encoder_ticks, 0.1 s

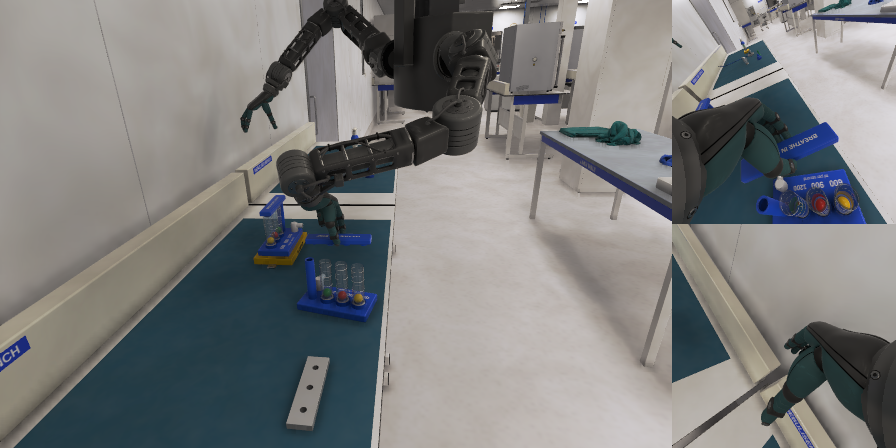R joints -17 132 -11 116 82 -16 51, 505 -427 326, 0 0 -100, 100 0 0, 96, tips 15 -12 123, 21 106 124, 4 106 125, -13 107 122. L joints 53 47 -59 64 100 -103 -100, 483 357 166, -22 11 -97, 47 88 -1, 31, tips 15 -22 124, 24 -68 125, 6 -68 125, -10 -43 56. Torso joints 575. Base. Camera 771 1177 555, -30 -87 -38, -94 35 -5
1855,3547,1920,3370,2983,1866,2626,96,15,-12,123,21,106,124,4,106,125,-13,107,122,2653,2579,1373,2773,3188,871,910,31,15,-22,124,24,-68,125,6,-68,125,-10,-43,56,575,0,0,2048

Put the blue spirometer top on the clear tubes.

1856,3546,1920,3370,2983,1866,2625,96,15,-12,123,21,106,124,4,106,125,-13,107,122,2714,2524,1338,2652,3125,794,759,16,17,-41,120,22,-57,122,5,-58,122,-10,-43,56,575,0,0,2048
